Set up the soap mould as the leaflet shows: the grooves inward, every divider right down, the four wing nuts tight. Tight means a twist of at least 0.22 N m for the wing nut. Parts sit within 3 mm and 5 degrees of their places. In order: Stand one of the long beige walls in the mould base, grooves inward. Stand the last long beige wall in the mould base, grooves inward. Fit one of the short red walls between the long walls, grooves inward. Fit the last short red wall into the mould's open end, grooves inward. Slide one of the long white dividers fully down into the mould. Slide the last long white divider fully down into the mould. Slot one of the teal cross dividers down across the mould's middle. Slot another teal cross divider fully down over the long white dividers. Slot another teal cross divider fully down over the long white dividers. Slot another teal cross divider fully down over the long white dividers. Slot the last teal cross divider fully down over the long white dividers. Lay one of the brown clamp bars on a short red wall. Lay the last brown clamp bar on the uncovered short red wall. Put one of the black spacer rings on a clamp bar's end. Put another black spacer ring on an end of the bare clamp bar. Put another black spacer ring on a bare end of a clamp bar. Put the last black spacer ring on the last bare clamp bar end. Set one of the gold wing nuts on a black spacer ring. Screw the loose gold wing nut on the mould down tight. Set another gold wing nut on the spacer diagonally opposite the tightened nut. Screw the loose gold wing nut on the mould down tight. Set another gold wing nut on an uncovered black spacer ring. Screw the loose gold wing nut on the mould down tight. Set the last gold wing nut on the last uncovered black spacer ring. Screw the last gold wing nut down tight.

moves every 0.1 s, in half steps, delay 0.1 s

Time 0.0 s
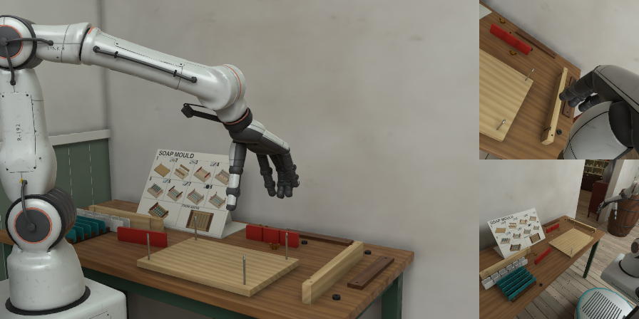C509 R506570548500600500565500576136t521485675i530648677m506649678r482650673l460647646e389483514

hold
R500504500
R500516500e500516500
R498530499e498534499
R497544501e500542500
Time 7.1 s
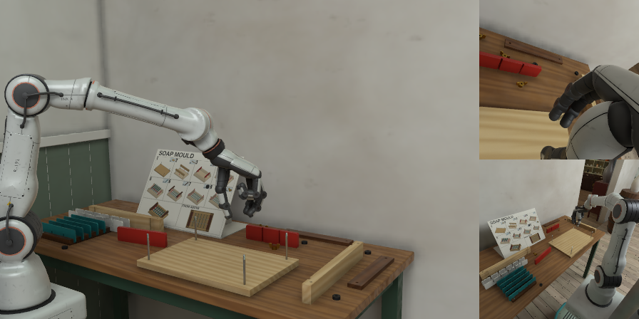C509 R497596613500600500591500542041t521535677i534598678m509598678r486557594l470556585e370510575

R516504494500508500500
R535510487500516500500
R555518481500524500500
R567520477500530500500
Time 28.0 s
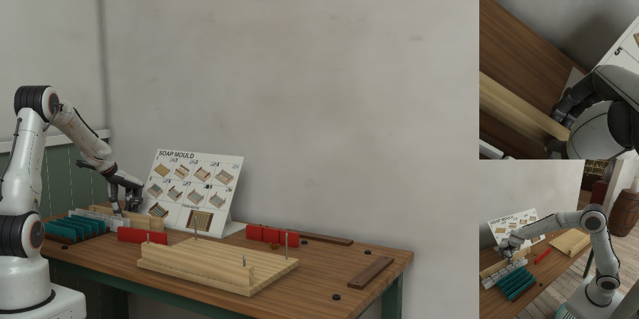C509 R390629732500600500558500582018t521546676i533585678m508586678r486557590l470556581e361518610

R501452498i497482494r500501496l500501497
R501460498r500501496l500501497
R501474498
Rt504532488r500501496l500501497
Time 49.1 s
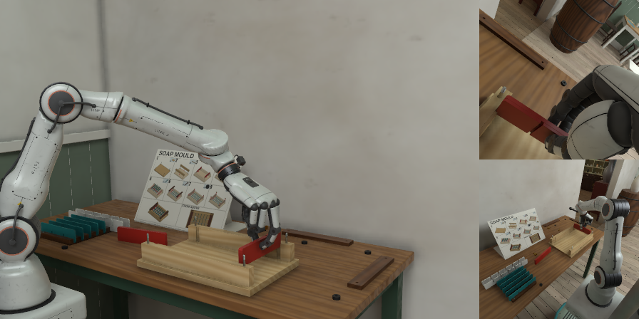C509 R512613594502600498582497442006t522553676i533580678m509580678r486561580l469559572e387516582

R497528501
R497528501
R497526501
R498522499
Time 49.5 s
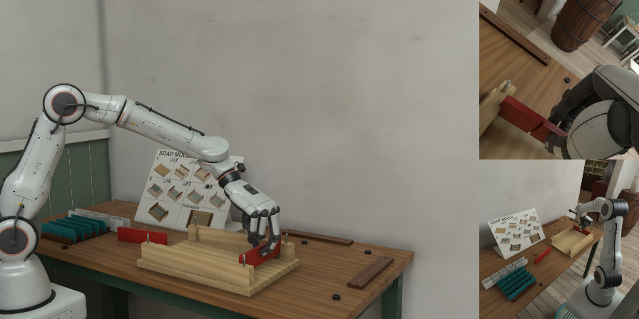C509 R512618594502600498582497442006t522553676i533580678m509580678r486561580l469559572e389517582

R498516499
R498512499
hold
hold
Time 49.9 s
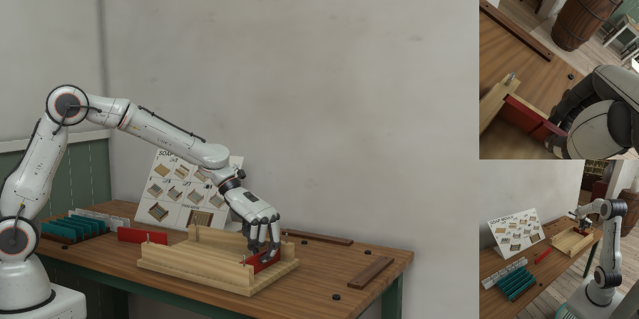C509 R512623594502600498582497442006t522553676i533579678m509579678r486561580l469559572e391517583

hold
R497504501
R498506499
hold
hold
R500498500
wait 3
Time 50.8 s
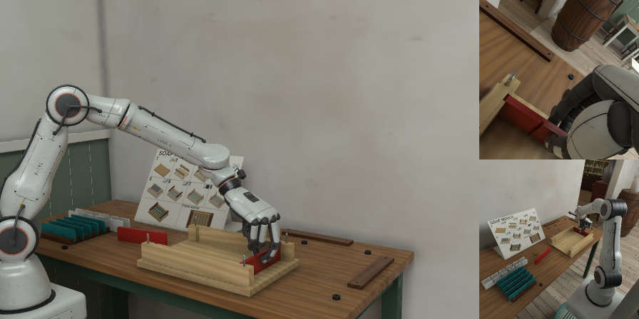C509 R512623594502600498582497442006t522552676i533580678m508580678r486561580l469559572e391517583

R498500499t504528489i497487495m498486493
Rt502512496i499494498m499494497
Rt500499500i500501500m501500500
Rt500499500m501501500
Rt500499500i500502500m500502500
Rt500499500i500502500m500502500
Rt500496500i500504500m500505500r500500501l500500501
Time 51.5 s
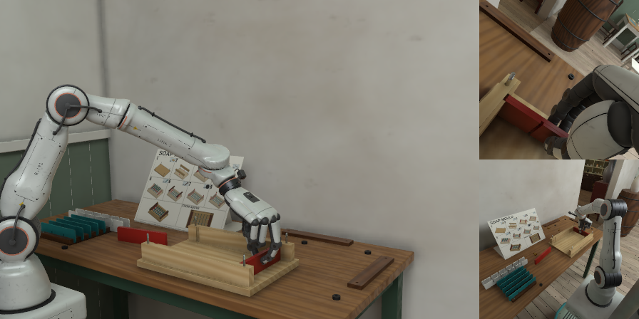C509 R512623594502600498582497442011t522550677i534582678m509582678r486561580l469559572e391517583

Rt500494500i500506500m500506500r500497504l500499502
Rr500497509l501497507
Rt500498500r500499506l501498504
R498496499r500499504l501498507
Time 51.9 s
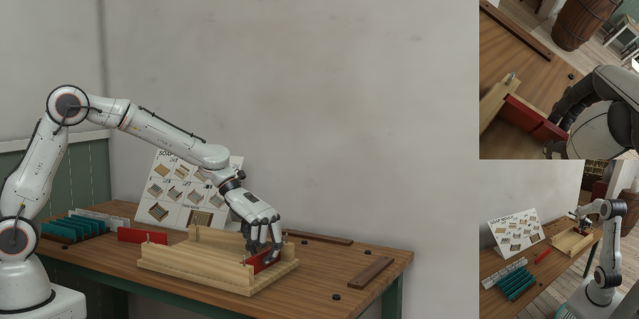C509 R512623594502600498582497442022t522544677i534588678m509588678r486558586l469557577e391517583

R497482501r500500503l501499506
R497462501t500499500i500501500m500502500
R488438507500496500500t500497500i500503500m500503500r500500503
R477424516502490501500r500500503l500500501
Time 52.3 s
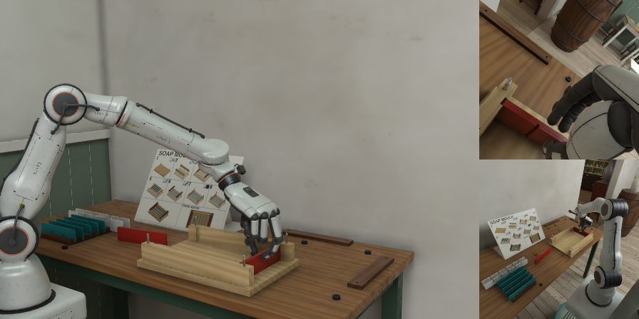C509 R512618594502600498582497443023t522544677i534589678m509589678r486558590l470556583e389517582

R458438532502480501500r500500503l500500501
R440470549500468500500
R429494559500464500500
R426502559502464501500
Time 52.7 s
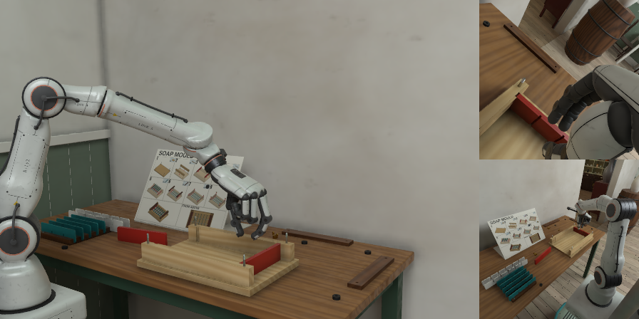C509 R502607603503600498591497459028t521542677i534591678m509591678r486558593l470556585e377512580

R427506558502464501500
R427506558502462501500
R429508559502464504500
R428508560502464504500
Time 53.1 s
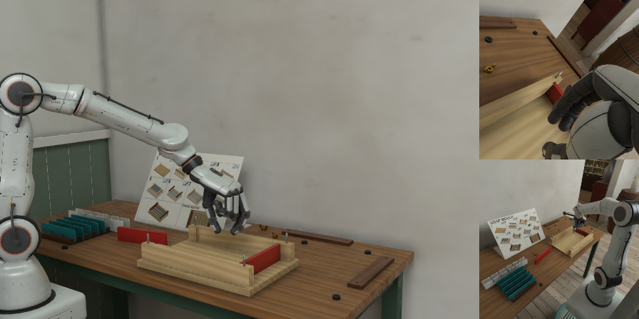C509 R486609615503600498599497485028t521542677i534591678m509591678r486558593l470556585e364510576

R428508560502462504500
R426506559501462503500
R429506559502464501500
R429508559503464502500
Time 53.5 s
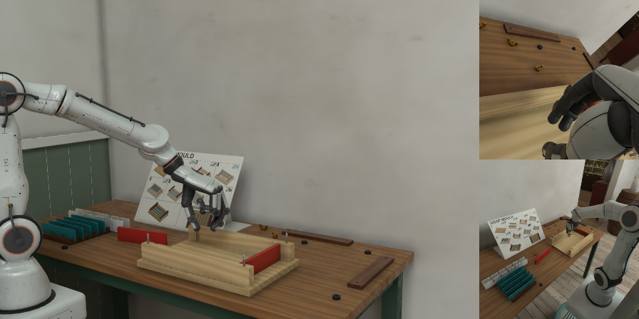C509 R470610628503600498599497513028t521542677i534591678m509591678r486558593l470556585e354509571

R429508559502464504500
R429506559502462504500
R428508560502462504500
R429508559502464504500
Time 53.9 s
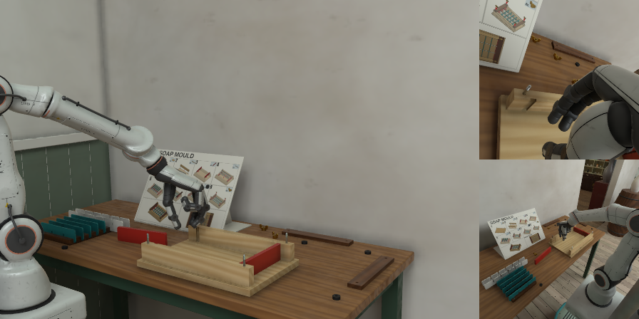C509 R455612641503600499591498540028t521542677i534591678m509591678r486558593l470556585e348510567

R429508559502464504500
R429506561502464504500
R428508560502462504500
R428508560502462504500
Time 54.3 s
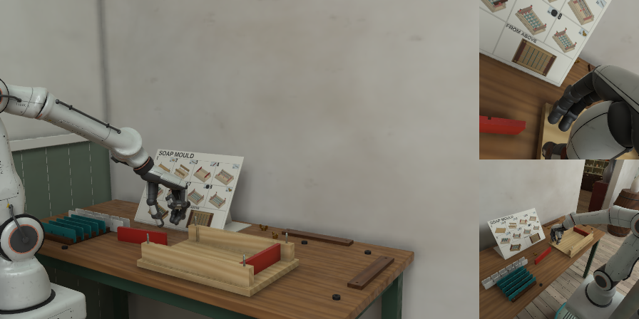C509 R439613654502600499577499564028t521542677i534591678m509591678r486558593l470556585e346510564

R428506560502464504500
R430506560502464504500
R435506556502466504500
R442506549502470504500
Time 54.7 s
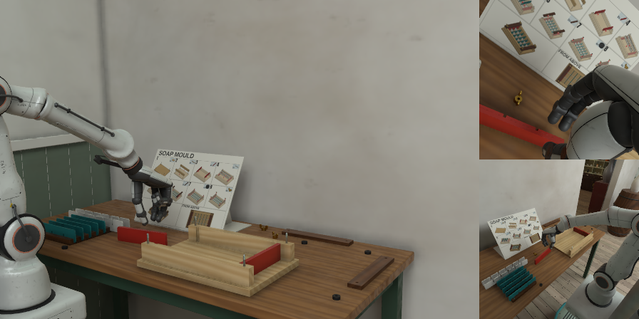C509 R423615667502600499556500583028t521542677i534591678m509591678r486558593l470556585e348510563

R459514533502480504500
R478522519503490502500
R490518508503496502500
hold
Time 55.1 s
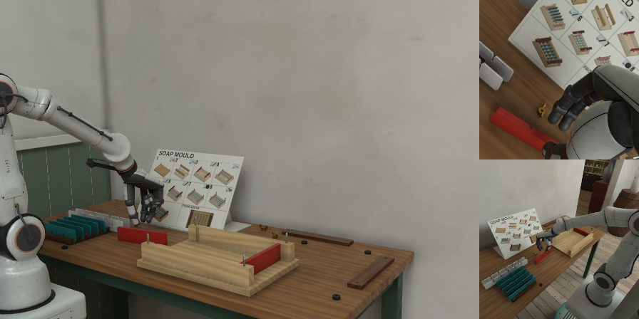C509 R416618673501600500545500589028t521542677i534591678m509591678r486558593l470556585e350509565

R500500500
hold
hold
hold
hold
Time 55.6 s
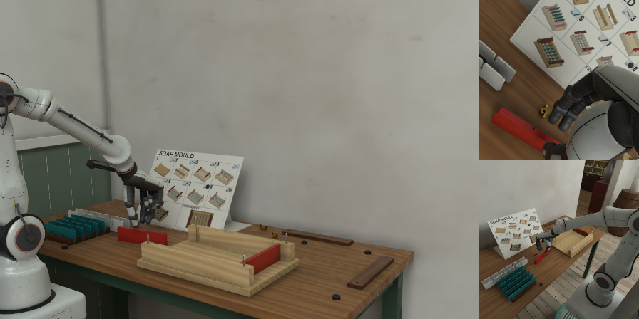C509 R416619673500600501545499589028t521542677i534591678m509591678r486558593l470556585e351509566

R502500497
hold
hold
hold
R500512500
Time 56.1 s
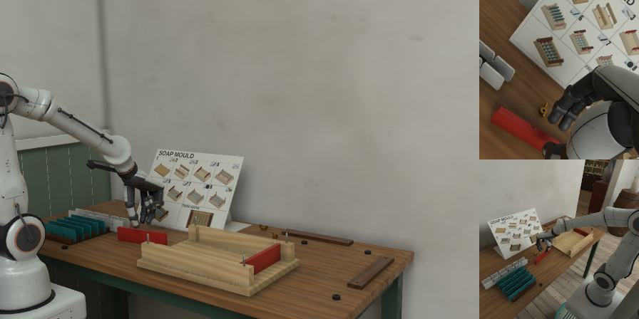C509 R416619673500600501545499589028t521542677i534591678m509591678r486558593l470556585e351509566

R500524500
R498532499
R498530499
R499528497
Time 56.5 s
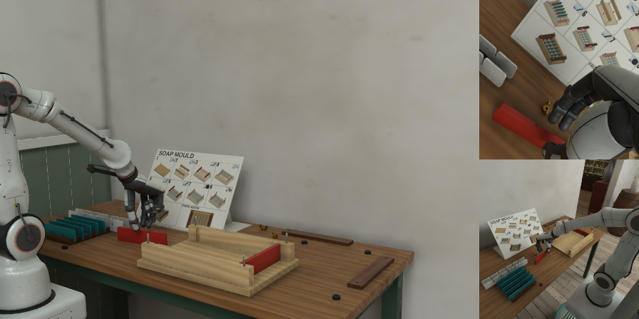C509 R416623673500600500545500589028t521542677i534591678m509591678r486558593l470556585e352509568

R501524498500500500500
R501516498
hold
hold
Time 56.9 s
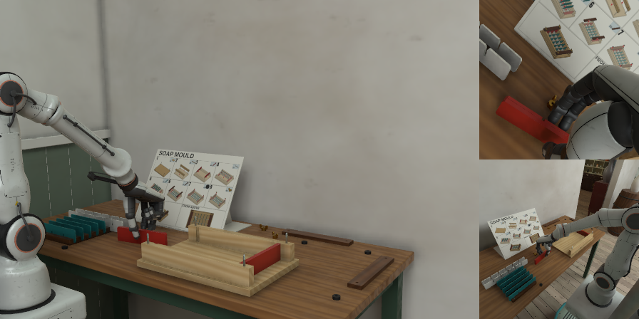C509 R416629673500600500545500589028t521542677i534591678m509591678r486558593l470556585e354509571

Rt500503500i500497500m500497500
Rt500505500i500495500m500495500
Rt500505500i500495500m500495500
Rt500505500i500495500m500495500
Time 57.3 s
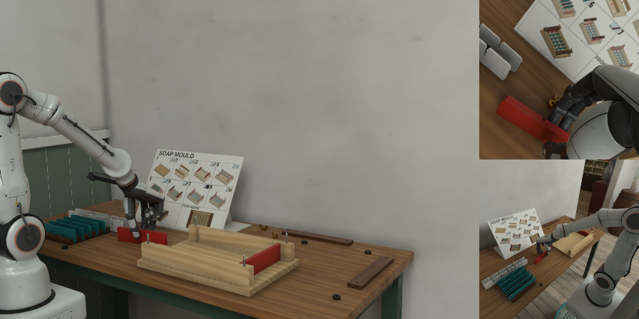C509 R416629673500600500545500589023t522544677i534589678m509588678r486558593l470556585e354509571

Rt500504500i500495500m500495500
Rt500504500i500495500m500495500
Rt500504500i500494500m500495500
Rt500504500i500494500m500494500
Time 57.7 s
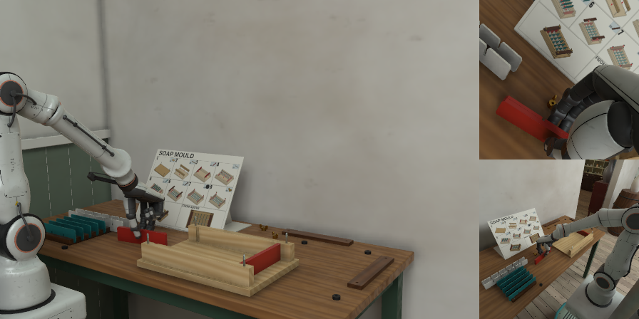C509 R416629673500600500545500589011t522549677i534582678m509582678r486558593l470556585e354509571

Rt500505499i499497499m500497499
Rt501518494i498493497m499493496r500500497l501500497
Rt503531488i497488494m499488493r500500496
Rt504533486i497485493m498485492r500500496l501501496
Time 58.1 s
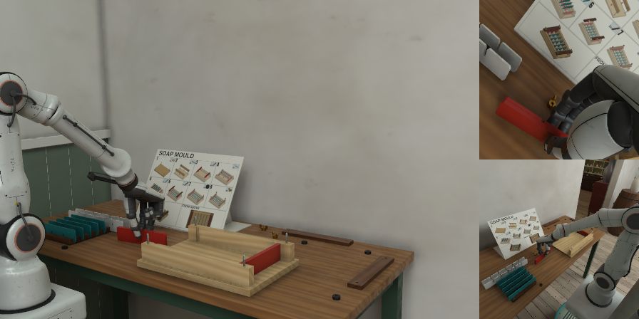C509 R416629673500600500545500589008t522551677i533580678m509580678r486558593l470556584e354509571

R500494500t503532487i497483493m499483492r499500496l501501496
R500478500r499500496
R500462500r500501496l500501497
R501458498r500501496l500501497
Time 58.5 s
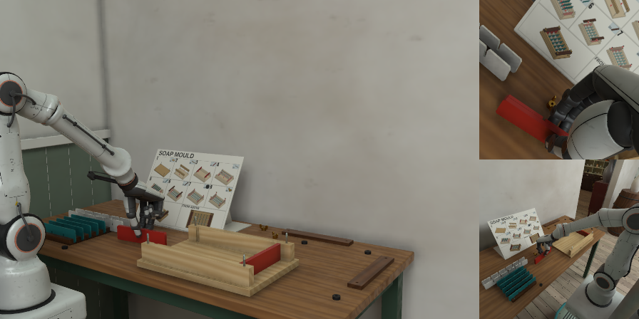C509 R416626673500600500545500589006t522553676i534580678m510580678r486557587l470557579e353509569

R501464498
R501478498t503532487r500501496l500501497
hold
Rm497483491r500501497l500501497
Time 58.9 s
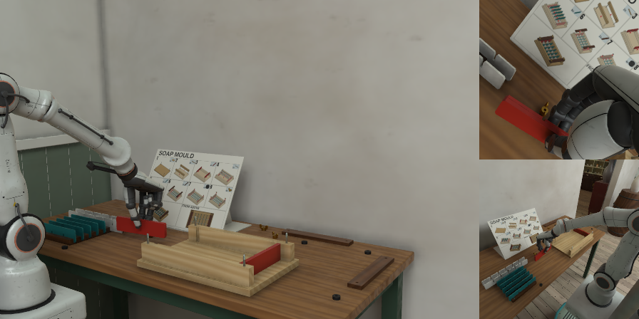C509 R416620673500600500545500589006t522553676i534580678m511580678r486558583l469558576e351509566

Rr499502498l500501498
hold
R504494493500506500500
R510490488500516500500
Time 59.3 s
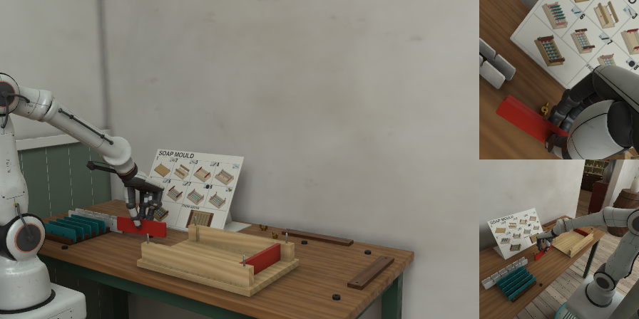C509 R416620673500600500545500589006t522553676i534580678m509580678r486560580l469559573e351509566

R516486482500524500500
R520486477500530500500
R522484474500534500500
R525482473498536499500
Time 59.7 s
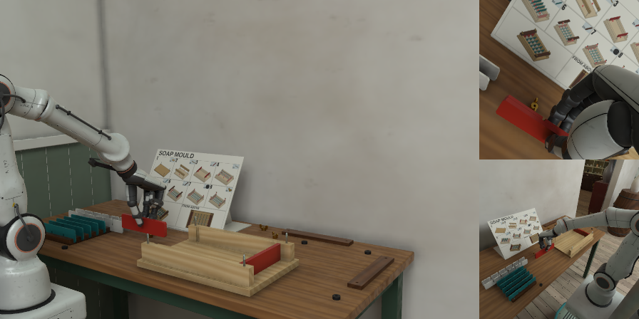C509 R419617670500600501559500580006t522553676i534580678m509580678r486560580l469559573e349510564

R526480474499536497500
R526480474499536497500
R525482473497536498500
R526482471497538498500
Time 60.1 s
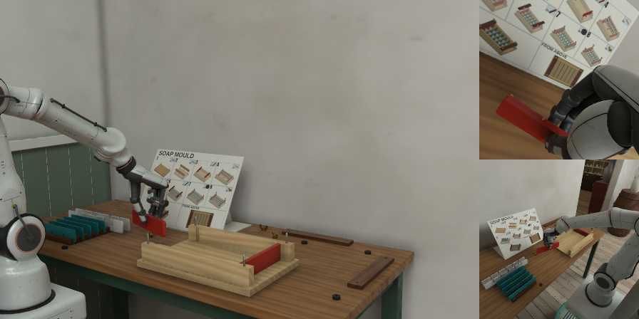C509 R425614664500600502579499561006t522553676i534580678m509580678r486560580l469559573e347510560

R525482473497536498500
R526480474497536498500
R526482474497536498500
R526482471498538499500
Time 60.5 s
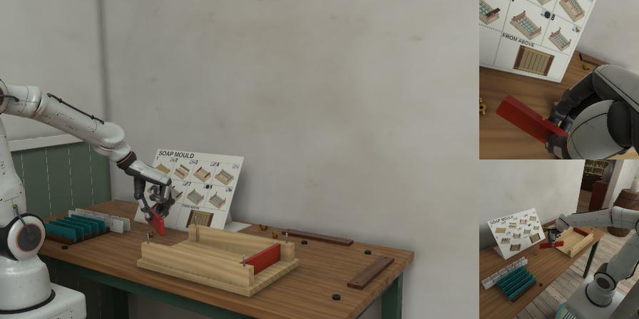C509 R431609657501600500594499534006t522553676i534580678m509580678r486560580l469559573e347510560

R525482473498536499500
R525484473497536498500
R526484474497536498500
R526482474498536499500
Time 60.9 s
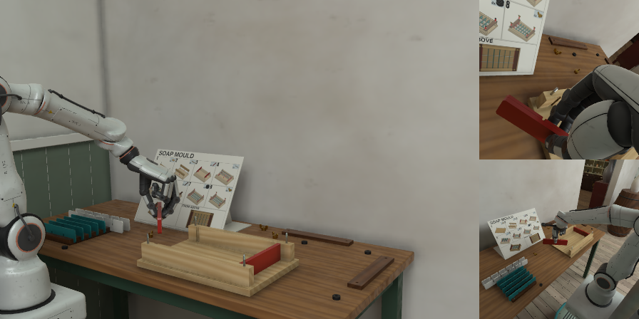C509 R436606652501600500599499510006t522553676i534580678m509580678r486560580l469559573e348510562

R526482474497536501500
R525482473496538500500
R525482473497538498500
R526482474498536499500
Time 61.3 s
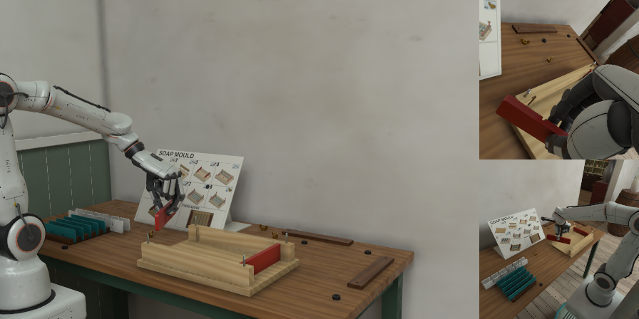C509 R441602647501600499598498482006t522553676i534580678m509580678r486560580l469559573e351509566

R527484472497536501500
R525486473497536501500
R522492476497532501500
R520500480497528501500
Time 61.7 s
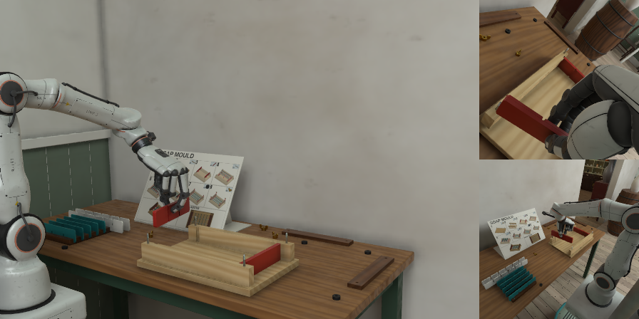C509 R447599641501600498590498456006t522553676i534580678m509580678r486560580l469559573e355509571

R514520485497520501500
R509536489498512499500
R504542493498506499500
R499536497
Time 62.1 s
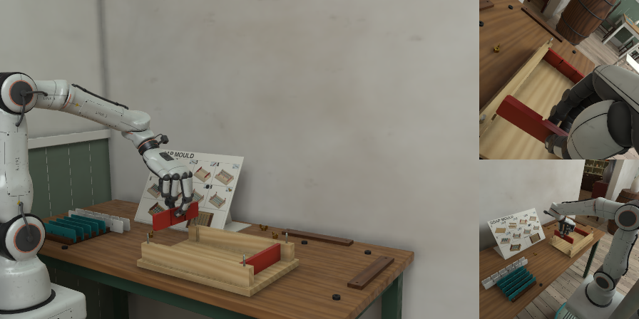C509 R450602638501600497582498442006t522553676i534580678m509580678r486560580l469559573e359509576

R498520499
hold
hold
hold
R500502500
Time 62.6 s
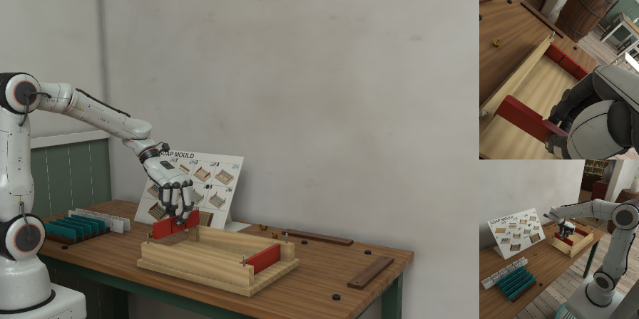C509 R450608637501600497581497442006t522553676i534580678m509580678r486560580l469559573e360509578

R501506498503500499500
R499508497503498499500
R499508497
R498508499
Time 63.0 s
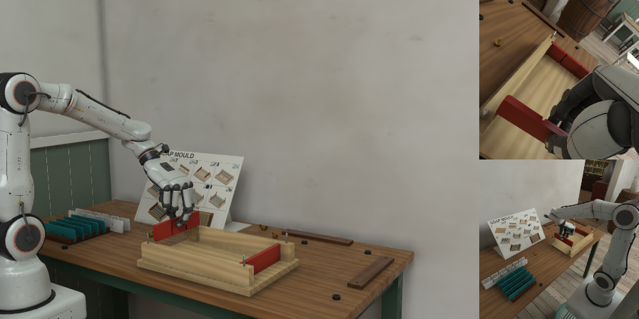C509 R451609637501600498582498442006t522553676i534580678m509580678r486560580l469559573e360509578

R500508500
R500508500
R500508500
R499508497
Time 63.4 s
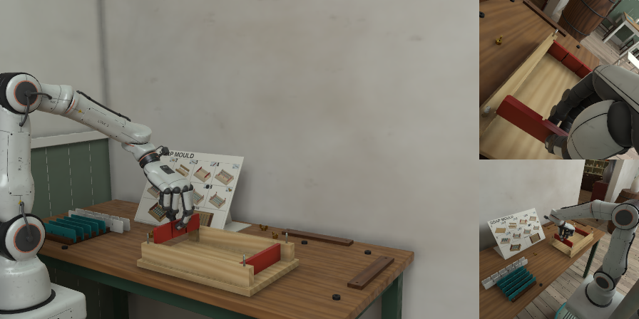C509 R451611638501600498582498442006t522553676i534580678m509580678r486560580l469559573e360509578

R499506497
R498504499
hold
hold
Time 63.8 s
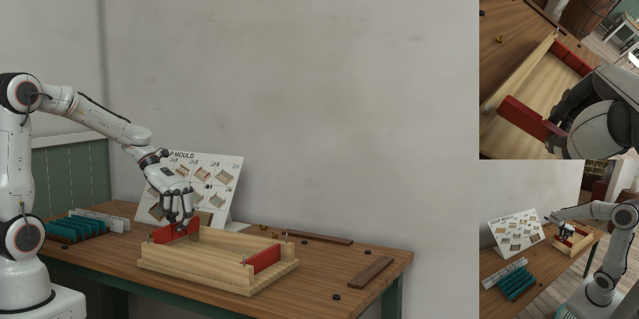C509 R450613638501600498582498442006t522553676i534580678m509580678r486560580l469559573e361510579

R501498498
R501500498
R500510500
R498522499
R498528499
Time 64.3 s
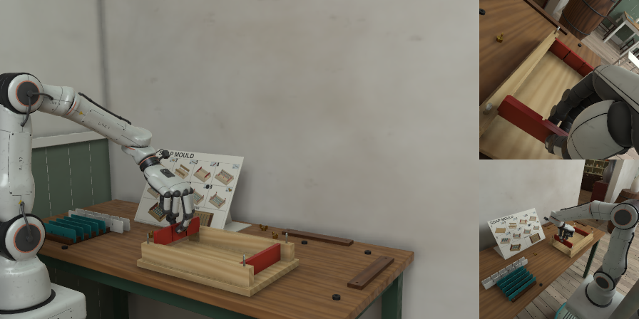C509 R451614638501600498582498442006t522553676i534580678m509580678r486560580l469559573e361510579

R499528497
R501524498
R500522500
R498518499
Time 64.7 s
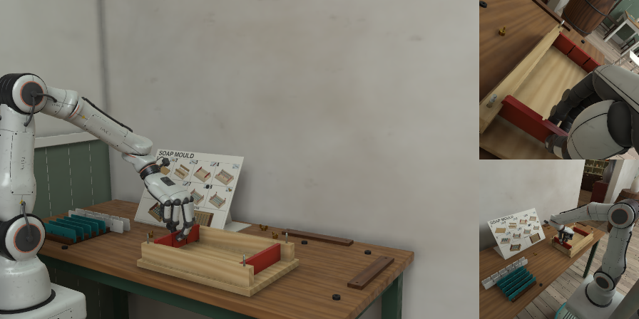C509 R451621638501600498582498442006t522553676i534580678m509580678r486560580l469559573e363510581

R498512499
hold
R501500498
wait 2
R498500499t502524491i497487495m499487493
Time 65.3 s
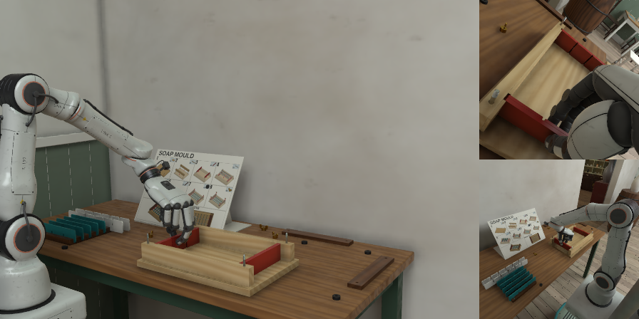C509 R451623638501600498582498442006t522553676i534580678m509580678r486560580l469559573e364510583

Rt501508498i499496499m500495498
Rt500499500i500501500m500501500
Rt500499500i500501500m500501500
Rt500498500i500502500m500502500
Rt500498500i500502500m500502500
Rt500495500i500506500m500506500r500499502l500499502
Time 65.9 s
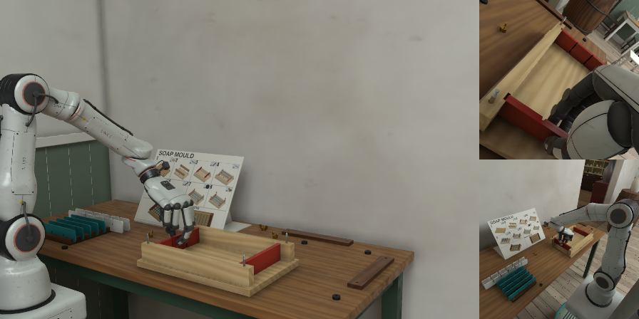C509 R451623637501600498582498442011t521550677i534582678m509582678r486560580l469559573e363510582

Rt500495500m500506500r501496504l500500504
Rr500498508l501497507
Rr500499506l502496506
R500496500r500500504l501498506
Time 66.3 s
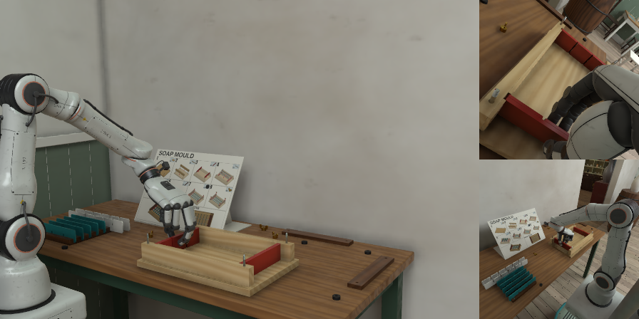C509 R450623637501600498582498442022t521545677i534588678m509588678r486557586l469557578e363510583

R500476500r500500503l501499504
R499452502t500503500i500497500m500496500r500500506l500500504
R492432509500494500500t500504499i500498499m500498499r500500505
R480426520500488500500t501513496i499493498m500493497r500501500l501501499
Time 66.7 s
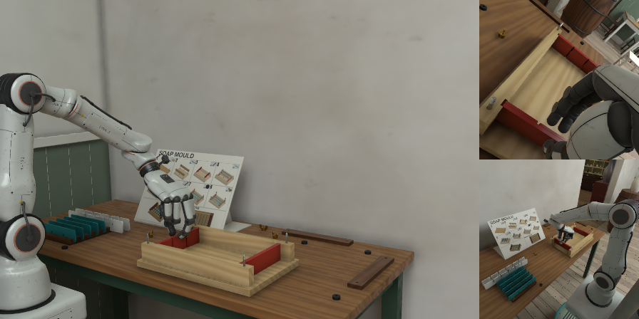C509 R450616638502600498582498443019t521546677i534586678m509587678r486557592l469555584e362510581

R460446543500478500500t500503500i500497500m500497500r500500501l501500500
R443476563499468502500t500506499i499497500m500496499r500500499l501500499
R434498572501464503500t501512496i499494498m500493497r500500496l500500497
R433506574502464501500t500496501i500501500m500501500r500500501l500500501
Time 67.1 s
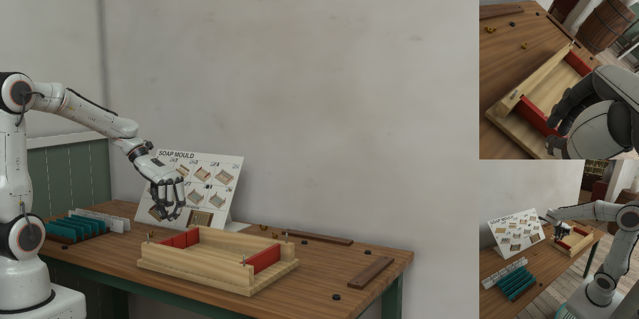C509 R441607649502600498591497459007t522554675i533582677m509582677r486557592l470556584e357509575

R434508572502464501500t500501500i500499500m500499500r499500500l501500500
R433510574501462503500t499490504i501504502m500505503r500500504l500500503
R434510572502462504500t500499500i500501500m500500501r500500501l500500501
R433508574503462502500t499495502i501502501m500502502r500500502
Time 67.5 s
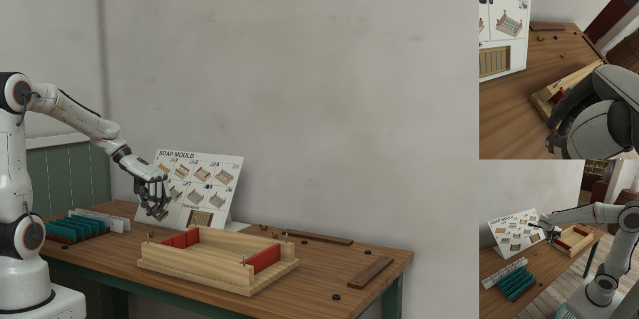C509 R424609667502600498599497489008t522552676i533582678m509582677r486557593l470556584e356509575

R434508572503464502500
R434508572502462504500m500501500
R434508572502462504500
R434508572503464502500
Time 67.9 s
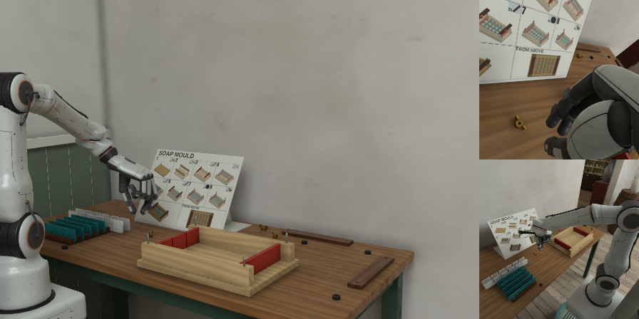C509 R412610681502600498599498514012t521549677i534583678m509583678r486557594l470556585e356509577

R434508572503464502500
R434508572502462504500
R434508572502462504500
R434508572503462502500
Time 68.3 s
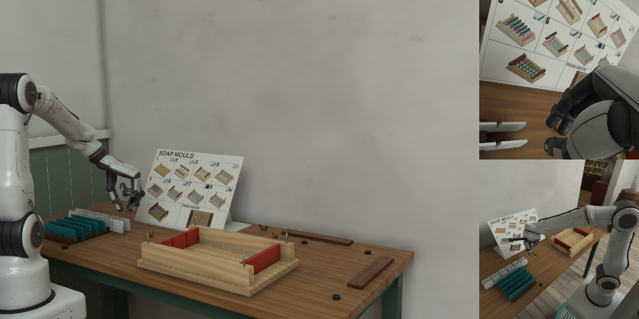C509 R397612697502600499591499541012t521549677i534583678m509583678r486557594l470556585e357510583

R436508570503464502500
R434508572503464502500
R434508572502462501500
R434508572501462503500
